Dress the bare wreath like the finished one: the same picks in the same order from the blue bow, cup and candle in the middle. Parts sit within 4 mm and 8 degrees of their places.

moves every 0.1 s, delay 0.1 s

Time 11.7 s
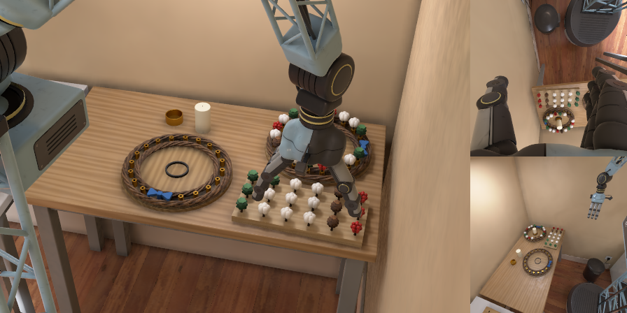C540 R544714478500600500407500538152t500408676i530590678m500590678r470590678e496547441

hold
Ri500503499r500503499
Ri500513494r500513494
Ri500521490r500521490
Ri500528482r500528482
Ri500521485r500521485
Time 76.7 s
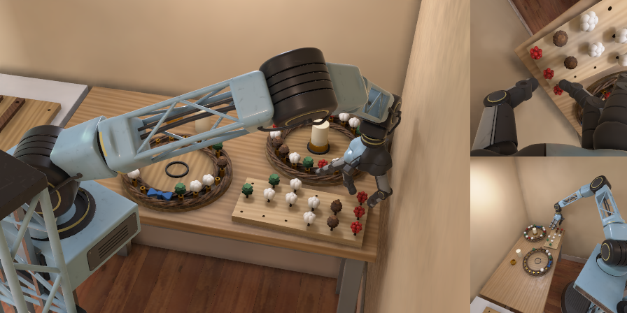C540 R593791563499600500432499573039t500468676i530625657m500530678r470622660e535658485

R500500500
hold
hold
R499511500e503508500
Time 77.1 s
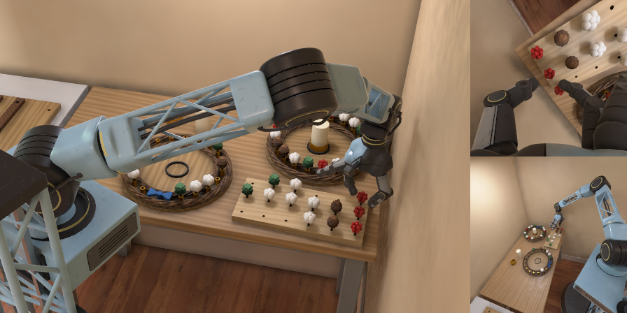C540 R593792562500600500432500574039t500468676i530625657m500530678r470622660e535658486

R499521500e506515502
R499529500e507518504
R500527501e506516505
R500520500e504512504
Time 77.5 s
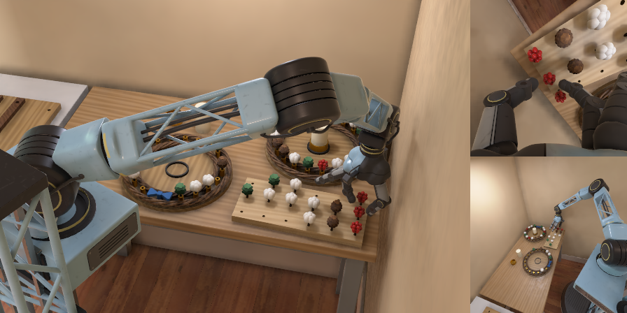C540 R593800562499600500432500573039t500468676i530625657m500530678r470622660e537663486

R500512500e502507502
Re501503500
R499501500
hold
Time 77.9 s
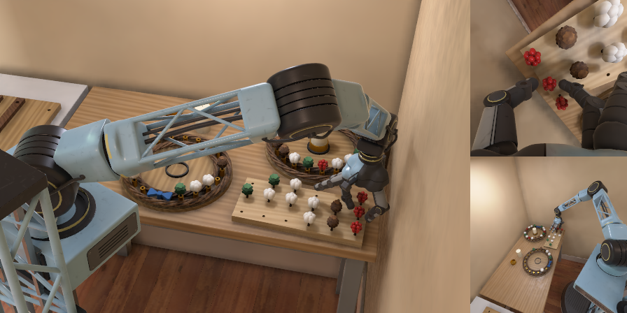C540 R593805563500600500432500574039t500468676i530625657m500530678r470622660e538667487

hold
R500500500t500501500m500499500r500503497
Rt500505500m500496500
R500501500
Rm500496500
R500500500t500504500m500496500
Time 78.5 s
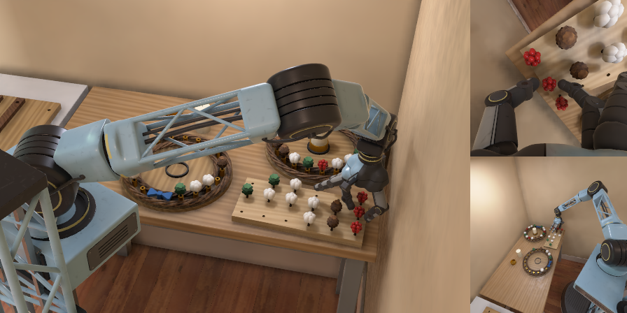C540 R593805563500600500432500574033t500471676i530625657m500527678r470621660e538667487

R500498500t500504500m500496500
R500491500t500504500m500496500
R499482500t500503499m500495499
R497470502t500511496i500497503m500482493r500501499
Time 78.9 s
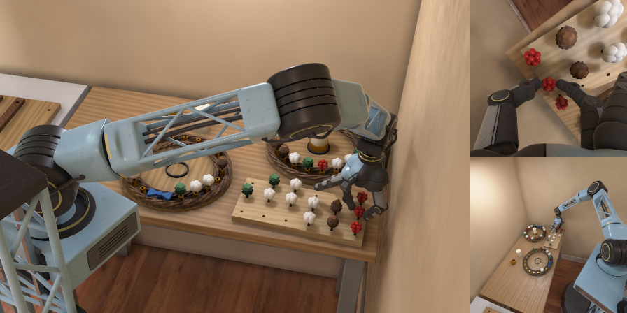C540 R593804563500600500432500573027t500474676i530625657m500525678r470621661e538666487

R492462506t500519493i500493506m500470487r500497502
R481460515t500521491i500491507m500467485r500494505e488471502
R468465523t500522491i500492506m500467485r500493505e487471507
R459477530i500492506r500495504e488476515
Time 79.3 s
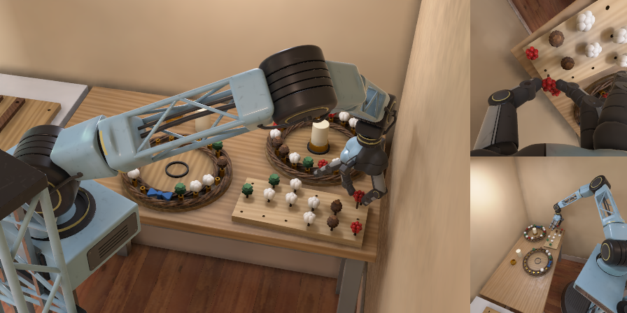C540 R590790565500600501432500573023t500476675i530619662m500522677r470615665e534656487

R455489534i500492505r500496503e490481521
R452497536i500492505r500494504e491486525
R452499536i500492505r500497502e491488527
R452499536500499500500i500492505e491490528
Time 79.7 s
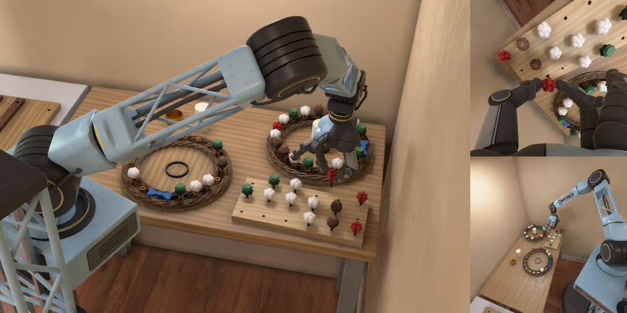C540 R572784578500600500432500574023t500476675i530609669m500522677r470610669e530647494

R452500535i500492505r500499501e491492528
R452500535i500493504e491493529
R452500535e490493530
R452500536r500500499e489494532
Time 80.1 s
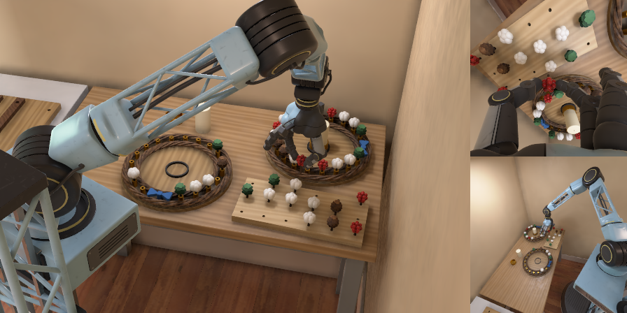C540 R552784593501600500432500573023t500476675i530600674m500522677r470607671e525643506

R452500536e488496532
R452499535i500498500r500500499e487497532
R452499535r500494503e487498532
R453499535i500498500r500492505
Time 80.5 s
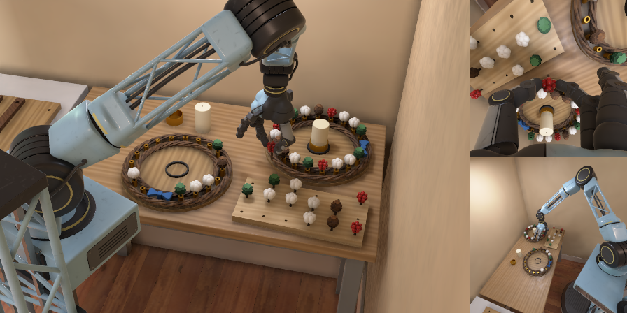C540 R533784607500600500432500573023t500476675i530598675m500522677r470606671e520641519

R452500535i500498501r500492504
R452500535
R452500535e484503534
R453500535r500497501e484505533
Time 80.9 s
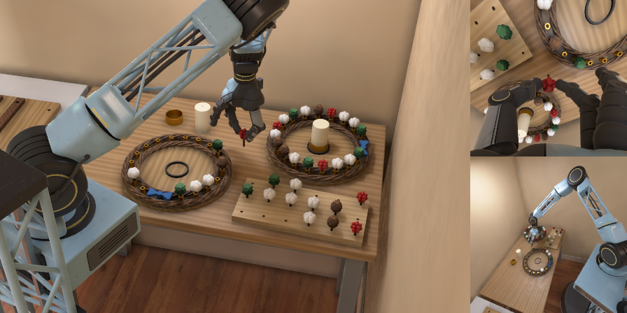C540 R513784621500600500432500573023t500476675i530595676m500522677r470598675e513640533

R453501535e483506534
R453503536e481508536
R454507534e481511536
R463514527e485514531
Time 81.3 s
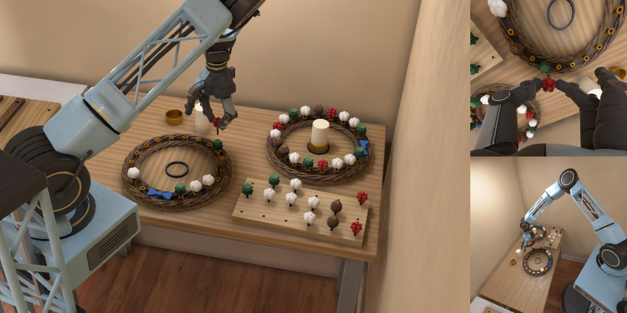C540 R494784636500600500432500573023t500476675i530595676m500522677r470595676e506642547

R473518519
R486519510
R494516505
R499511501
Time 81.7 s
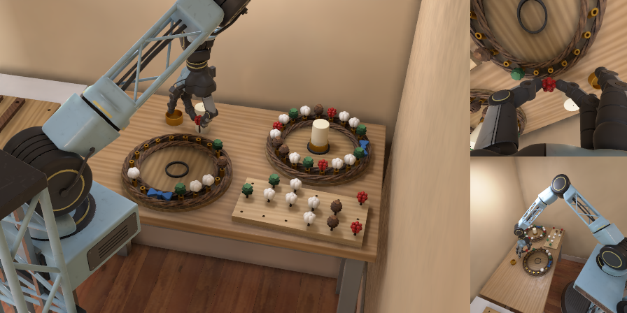C540 R482791645500600500432500573023t500476675i530595676m500522677r470595676e501648558

R500506500500500500500
R500503499
hold
hold
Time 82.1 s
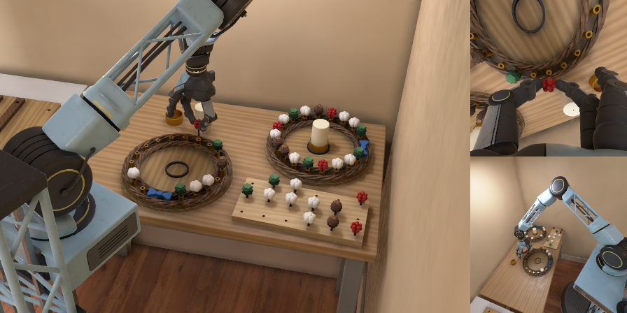C540 R481794645500600500432500573023t500476675i530595676m500522677r470595676e501650560

hold
R500503500
R499508501
R499511501
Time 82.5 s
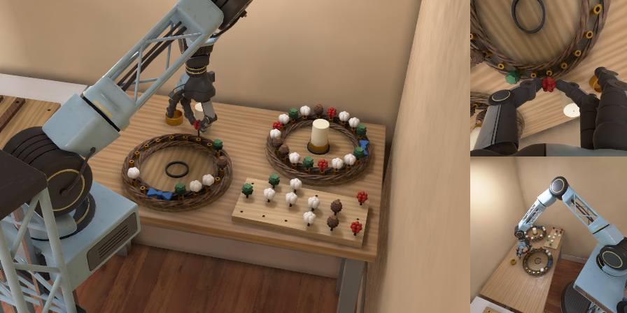C540 R481795645500600500432500573023t500476675i530595676m500522677r470595676e501650560

R499510500
R500506500
hold
R500500500
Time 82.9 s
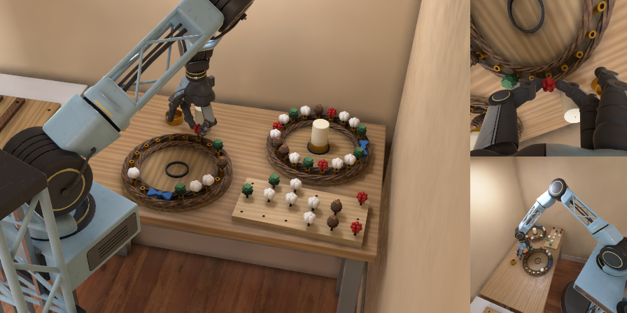C540 R481799645500600500432500573023t500476675i530595676m500522677r470595676e501652562

hold
R500500499t500516494m500475490
R500506500t500506498m500491497
R500512500t500499500m500500501
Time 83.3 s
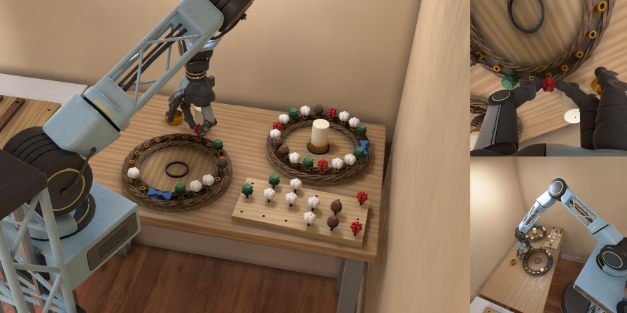C540 R481799645500600500432500573023t500476675i530595676m500523677r470595676e501652562

R500512500m500501500
R500507499t500499500
Rt500499500m500500499
R500500500t500497500m500502500
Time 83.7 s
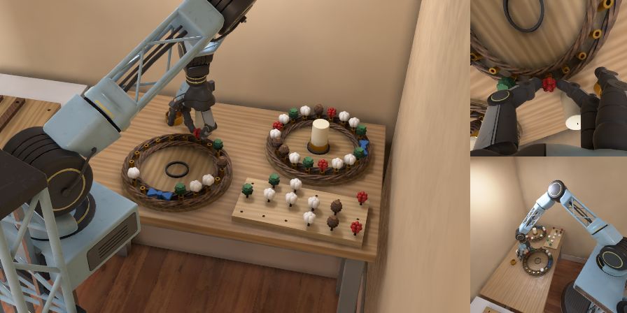C540 R481803645500600500432500573027t500474675i530595676m500525678r470595676e501654563

R500499501t500492500i500510495m500506500r500510495
R500497500t500491500i500519490m500508500r500519489
R502489498500501500500t500494500i500520488m500505500r500520488e503494493
R505480495500503500500i500516489r500519487e504488488
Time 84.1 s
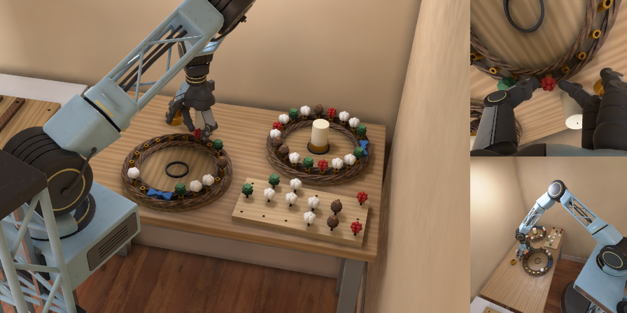C540 R481802645500600500432500573040t500467675i530607670m500531678r470607670e501654563

R513475488500508500500i500511492r500513490
R521474480500513500500i500510492r500509493
R529480474500516500500r500505496
R532487471500518500500
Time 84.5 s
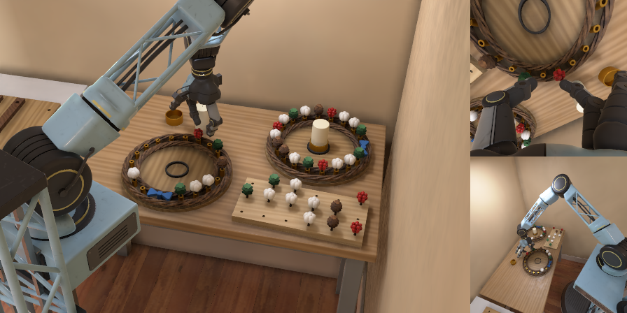C540 R487792639500600500442500581042t500466675i530622660m500532678r470623658e502647556

R534495470499520501500i500502498e510487475
R534498469499520501500e510490476
R534500469500520500500e509491477
R533500469500519500500
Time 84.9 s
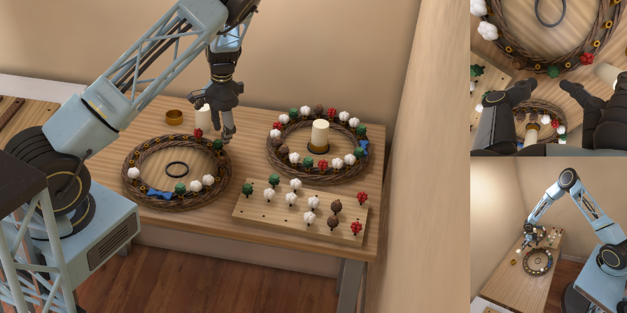C540 R501790627500600500466500594042t500466675i530624657m500532678r470624657e505640546

R533500469499519500500
R534499470499519500500
R533500470500520500500
R533500470500520500500e507493480
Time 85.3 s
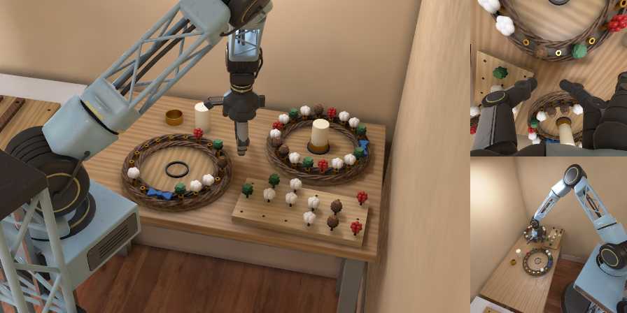C540 R515790615500600500493500600042t500466675i530624657m500532678r470624657e508636537

R534500469500520500500e508495480
R534500469499519500500e507496480
R534500469499519500500e506496481
R533500470500519499500e506497482
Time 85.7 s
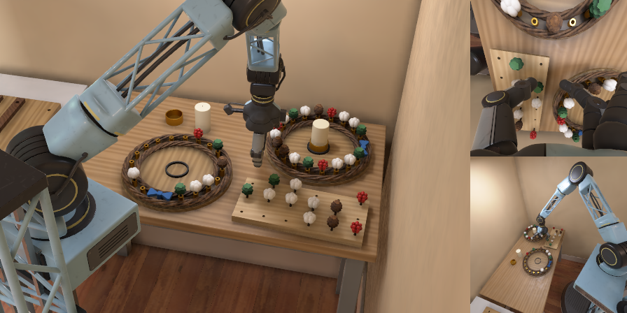C540 R528790602499600500521500598042t500466675i530624657m500532678r470624657e511634529

R533500470500520499500
R534500469500520500500
R534499470500519500500
R534500470500519500500
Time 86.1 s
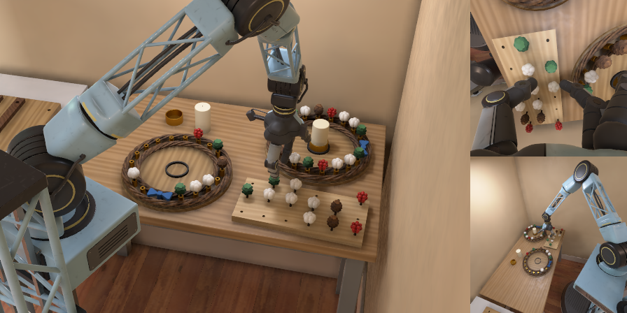C540 R542790590500600500548500588042t500466675i530624657m500532678r470624657e514633522

R533500470499519500500
R533500470499519500500
R529501474500517500500e506502485
R523502479500514499500e506503488
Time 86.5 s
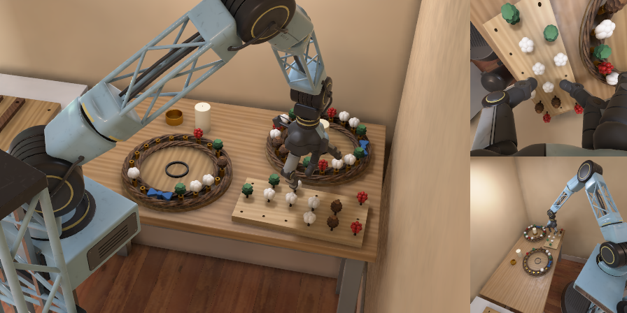C540 R556790578500600500569500572042t500466675i530624657m500532678r470624657e516633515

R516502486500509499500e504503492
R511502491500506500500e503502496
R506502494500504500500e502502499
R504502496
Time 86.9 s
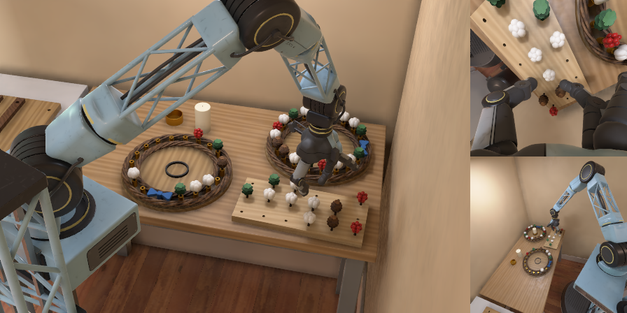C540 R562791572500600500578500563042t500466675i530624657m500532678r470624657e518634511

hold
hold
hold
R499511500
R499522500
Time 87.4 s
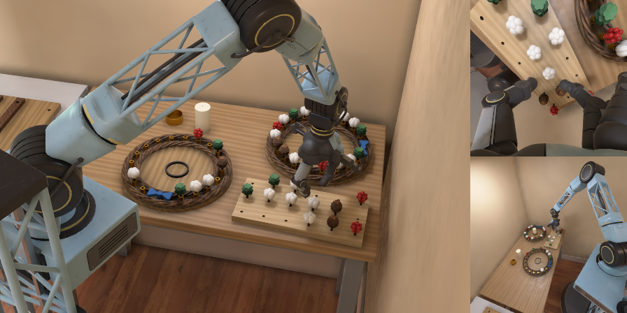C540 R563792571500600500579500562042t500466675i530624657m500532678r470624657e518634511

R500529500
R501527500
R500520499
R500512500
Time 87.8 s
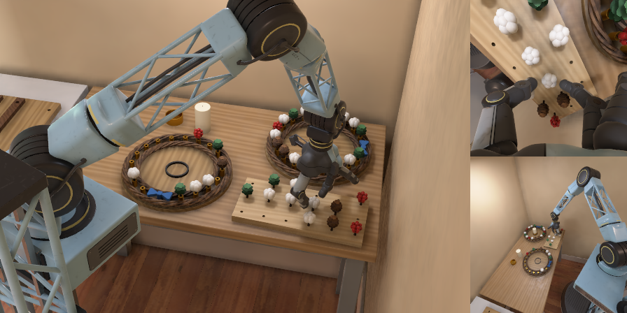C540 R563803571500600500579500562042t500466675i530624657m500532678r470624657e522640514

hold
R499501500
hold
R500500500
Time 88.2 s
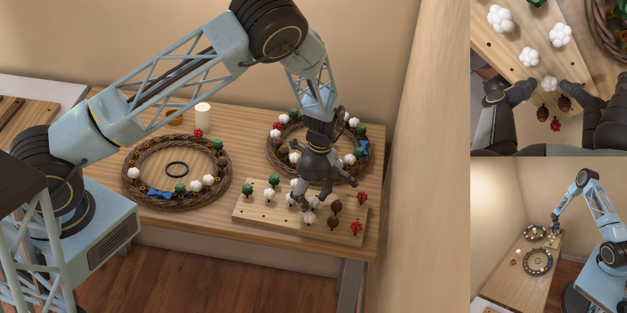C540 R563805571500600500579500562042t500466675i530624657m500532678r470624657e522642516

Rt500501500m500499500
R500500501t500504500m500496500
R500501501
Rt500504500m500496500
Rt500504500m500496500
Rt500504500m500496500
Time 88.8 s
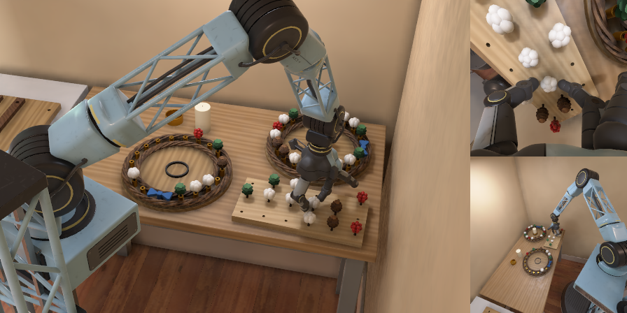C540 R563805572500600500579500562035t500469675i530624657m500528678r470624657e523643516

R500498500t500504501m500496501
R500491500t500499500m500500501
R499482500t500507498i500497503m500487496r500497503
R497470502t500515494i500493506m500474489r500493506e491481491
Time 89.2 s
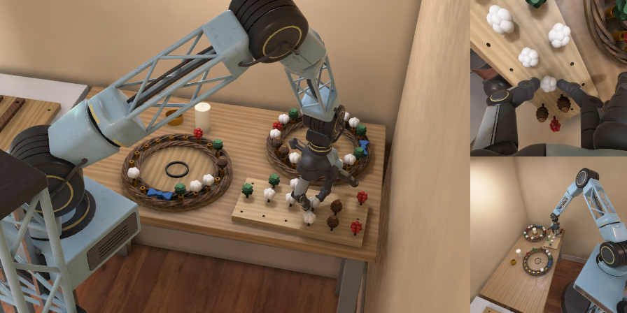C540 R563804572500600500579500562031t500472676i530624657m500526679r470624657e522642516

R494462506t500522491m500466484e487476490
R486457514i500492506m500469486r500492506e481472497
R475460523t500523492i500492506m500468486r500492506e477473506
R465471533t500522492i500492506r500492506e478479516
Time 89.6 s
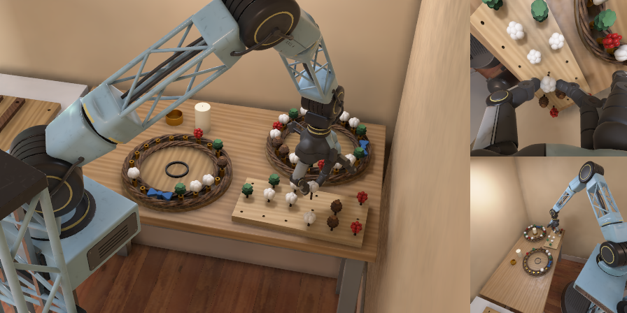C540 R560790574500600501579499562027t500473675i530618663m500523677r470618663e517632513

R460485538i500492505r500492505e481487524
R457495540i500492505r500492505e483493529
R456499541i500492505r500492505e483496531
R455500541i500492505r500492505e483498531
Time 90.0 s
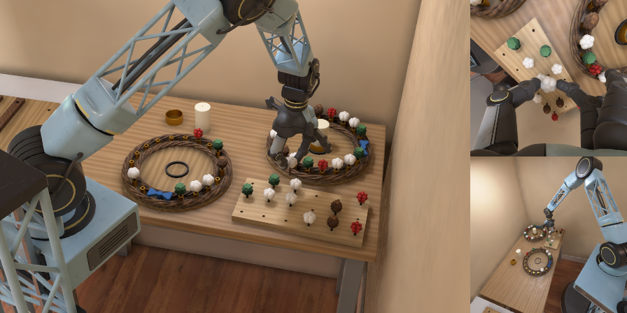C540 R545782588500600500579500562026t500474675i530608670m500524677r470608670e508626521

R456500541i500492504r500492504e483499531
R457500541e482500531
R456500541e482501531
R456500541i500496502m500467485r500496501e481503530
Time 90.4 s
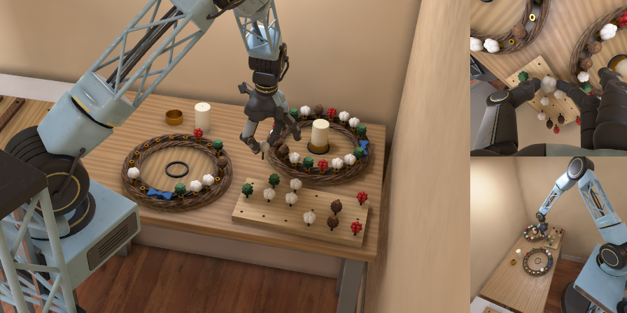C540 R527782605500600500579500562026t500474675i530599675m500524677r470599675e501625534

R456500540e481504530
R456500540e481505530
R456501540e481506530
R457506540e481510532
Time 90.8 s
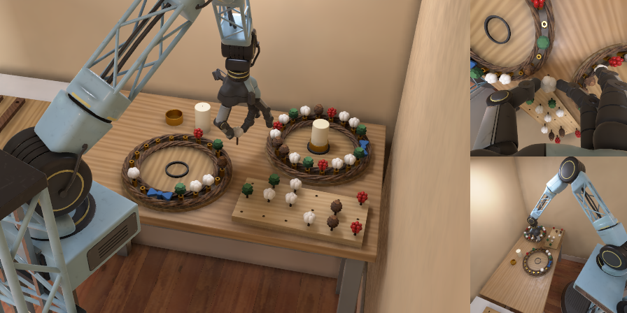C540 R509782622500600500579500562026t500474675i530595676m500524677r470595676e492626547

R460513538e482514533
R469520529e487518530
R479524519e492519525
R490522509500501500500e498516516
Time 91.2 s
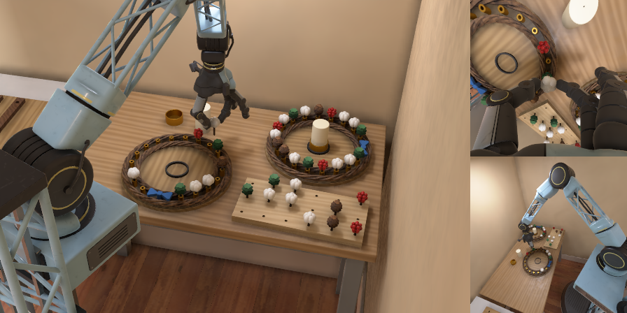C540 R492786637500600500579500562026t500474675i530595677m500524677r470594676e485631560

R496517504
R499511501
R500506500
hold
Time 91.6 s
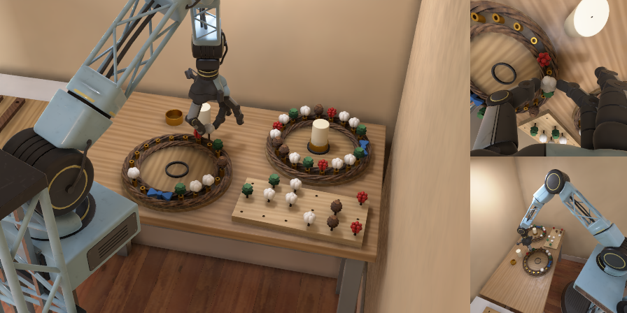C540 R490794639500600499579501561026t500474675i530595677m500524677r470594676e485637565

hold
R500500500
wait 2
R501502500
R502504500
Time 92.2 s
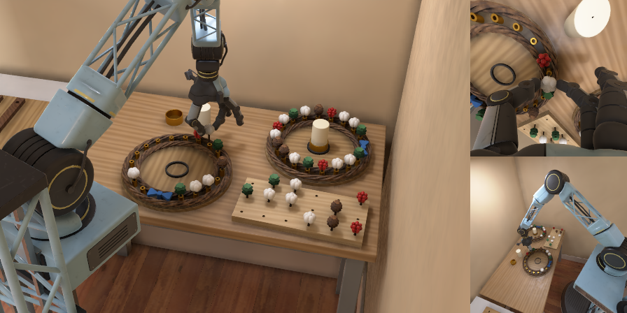C540 R490795639500600500579500561026t500474675i530595677m500524677r470594676e485637565

R501506500
R500506500
R500506500
R500506500
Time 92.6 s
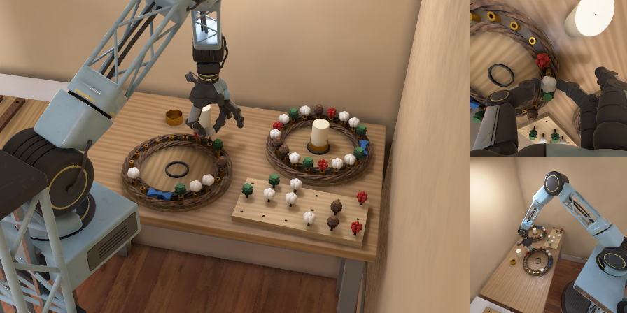C540 R490797639500600500579500561026t500474675i530595677m500524677r470594676e485639566

R500505500
hold
hold
hold
R500506500t500511497m500483494
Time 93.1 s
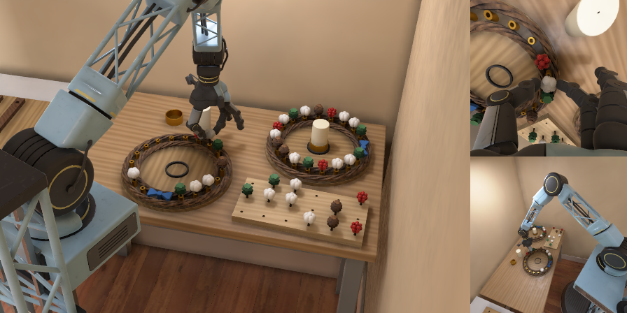C540 R490799639500600500579500561026t500474675i530595677m500524677r470594676e485640567

R499512500t500499500m500499500
R499512500m500501500
R500507500
Rt500500499
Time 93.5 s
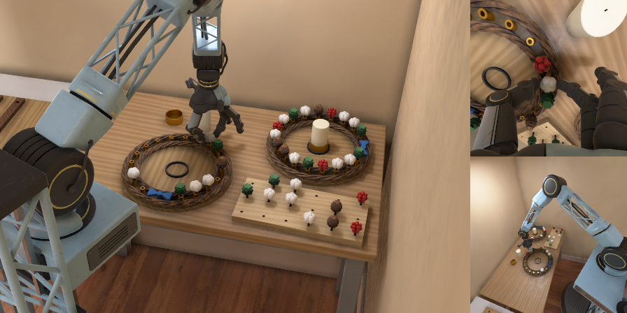C540 R490802640500600500579500561031t500472675i530595677m500526678r470594676e485642568

R500500500t500499500i500502499m500501500r500502499
R500499500t500497500m500502500
R500496499m500502500
R503489498500499500500
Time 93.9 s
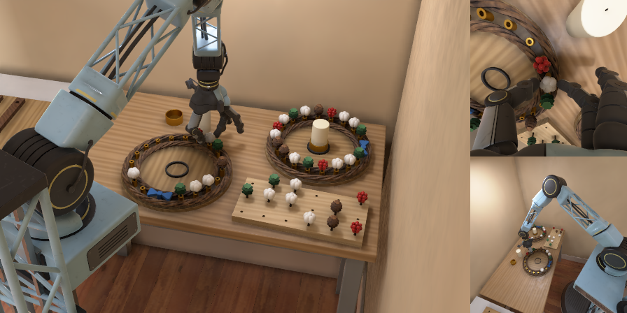C540 R490802640500600500579500561033t500471675i530596676m500527678r470596675e485642569

R507481496i500513493m500502500r500512494
R516475491500498500500i500517490r500519489
R526474485500497500500t500499501i500520487e514484474
R537480478500496500500i500516489r500517488e522489470
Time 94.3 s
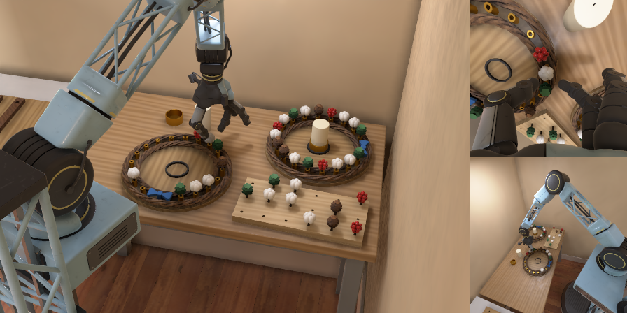C540 R494795637500600500578500563037t500469675i530608669m500529678r470608669e486638564

R545488473500495500500i500512491r500512491
R548495472500494501500i500508494r500509493
R549498471500494501500i500504496
R549500471500495500500r500503498
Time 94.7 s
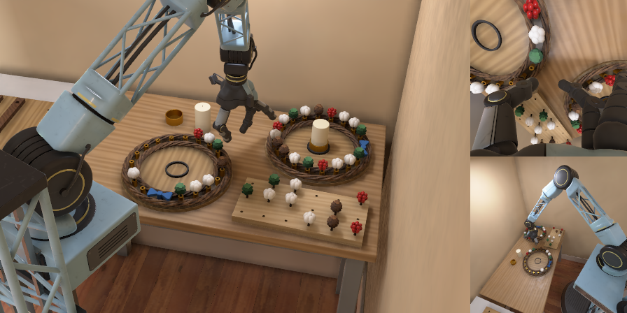C540 R512790627500600500573500569038t500468676i530623659m500529678r470622658e496634552

R549500471500495500500e525505473
R548500472500494500500e526507472
R549500471500494500500e525508471
R549500471500495500500e522508472
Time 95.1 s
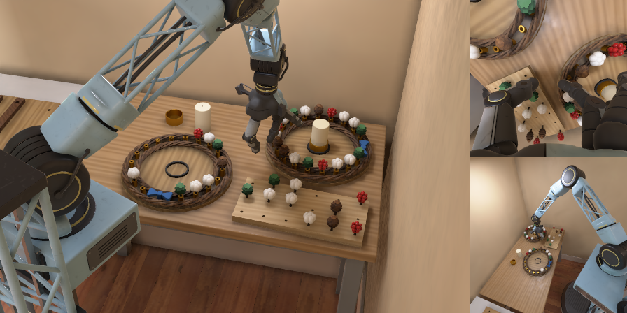C540 R532790615500600500567500574038t500468676i530624657m500529678r470625657e506636541

R548500471500495500500e521509473
R549500472500494499500e521510473
R549500471500494499500
R549500472500495500500
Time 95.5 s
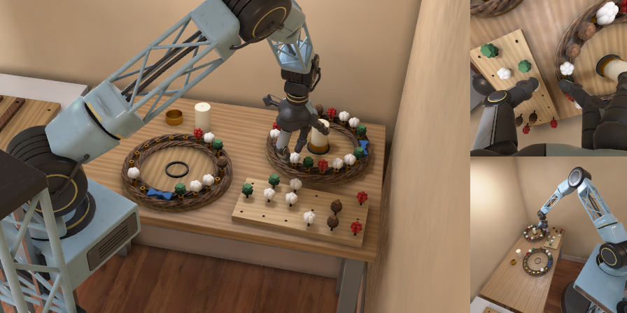C540 R552790603500600500561500580038t500468676i530624657m500529678r470625657e515640529

R549500472500495500500
R549500471500494500500
R549500471500494499500e517515475
R548500471500495499500e517517476
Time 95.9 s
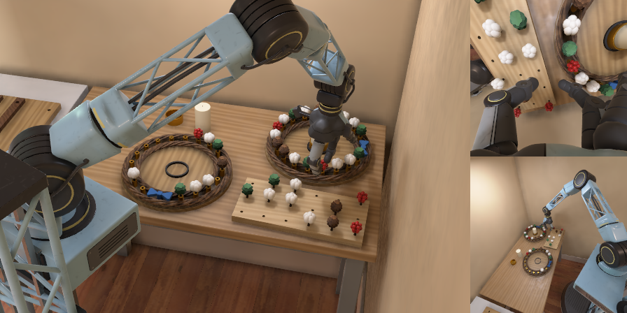C540 R572790592499600500554500584038t500468676i530624657m500529678r470625657e523645519

R547500473500495500500
R541501476500495500500
R534502480500496499500
R524502486500497499500
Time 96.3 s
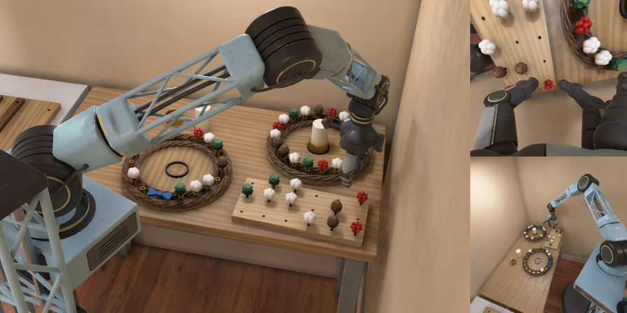C540 R590790581499600500548500588038t500468676i530624657m500529678r470625657e530653510

R516502491
R509503495500499500500
R505502497
hold
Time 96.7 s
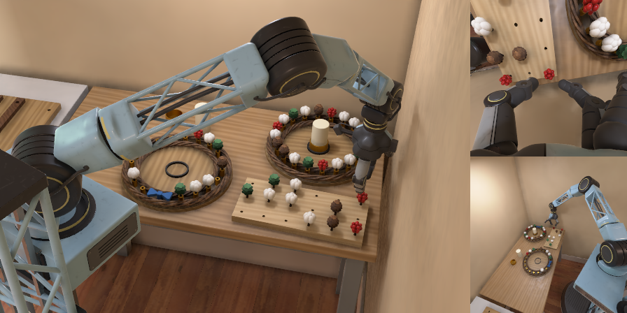C540 R596791577499600500546500589038t500468676i530624657m500529678r470625657e532657508

hold
hold
R500511500
R500522500
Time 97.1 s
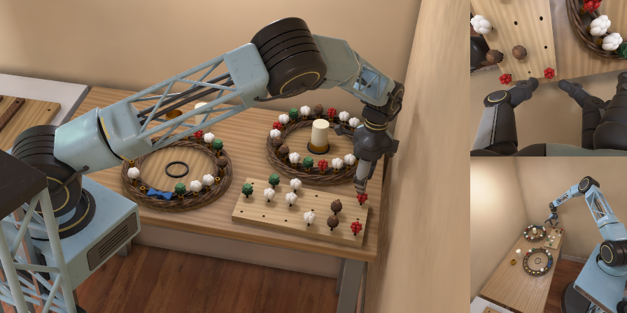C540 R597791577500600500546500589038t500468676i530624657m500529678r470625657e532657508

R499530500e507519503
R499528501e506518502
R499520500
R500512500
